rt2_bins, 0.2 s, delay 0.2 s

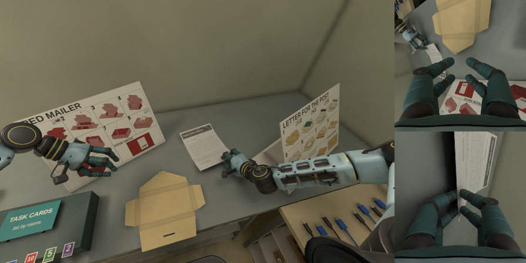R 479 -242 825, 81 15 -57, 56 10 82, 0, tips 18 -7 130, 19 5 130, -19 6 130, -19 -6 131. L 466 191 949, -5 -65 -76, 6 76 -65, 20, tips 19 18 131, 19 -18 131, -19 -18 131, -19 18 131. Base. Head -14 46. Camera 131 -19 1405, 67 -17 -73, -24 -97 0

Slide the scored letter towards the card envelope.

0 122 127 131 128 128 128 241 128 124 128 128 132 128 128 132 128 128 124 128 128 128 128 128 128 128 209 128 128 128 128 128 128 128 128 128 128 128 128 128 128 128 128 128
